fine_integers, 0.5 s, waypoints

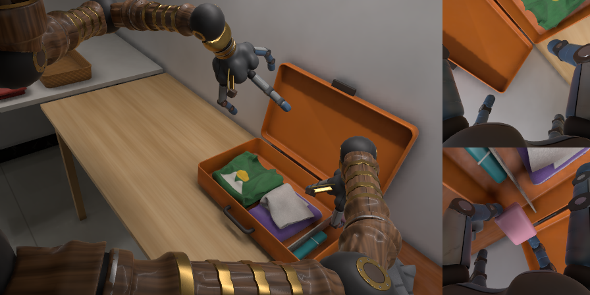R 876 51 121, 34 13 -93, 80 48 36, 74, tips 0 -47 178, 129 0 171, 0 46 178, -115 0 177. L 660 362 377, 60 22 -77, -72 -27 -64, 150, tips 0 85 179, 146 0 158, 0 -85 179, -146 0 157. Base. Camera 248 -458 850, 30 73 -61, 94 -32 8
87589,5115,12069,14342,24941,4256,7388,0,-4708,17821,12887,2,17121,27,4641,17811,-11541,6,17696,66004,36224,37734,-20701,14426,-5229,15005,0,8503,17916,14598,3,15755,-5,-8462,17917,-14630,10,15735,0,0,0

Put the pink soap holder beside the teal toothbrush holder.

87558,5194,10823,14342,24928,4261,5910,0,-3568,17500,12960,2,17091,-173,2941,17211,-11613,1,17705,66002,36246,37734,-20700,14425,-5229,14990,0,8521,17914,14584,4,15767,-5,-8454,17920,-14549,11,15724,1,21,-1
